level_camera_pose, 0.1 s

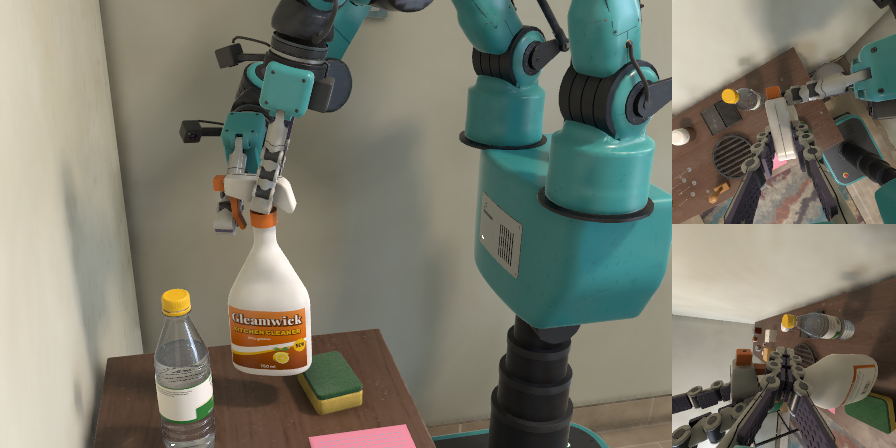R -136 354 834, -10 43 -90, 5 90 42, 0. L -86 313 827, -25 97 2, 9 0 100, 23. Camera 616, 0 39 92, 100 0 0
R466588459490543410505590542000 L479578457475597502509500600023

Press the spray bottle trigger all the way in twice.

R469588458491542410504591542000 L478578457474596502509500600000
